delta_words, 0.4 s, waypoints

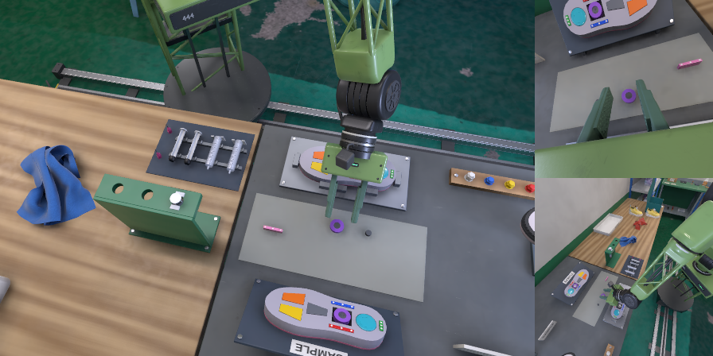R 109 673 233, -19 62 -76, -97 0 24, 39. Base. Camera 723, -5 90 43, 100 5 0

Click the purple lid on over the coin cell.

R left 6 down 8 near 10 tipaway 0 B500500500
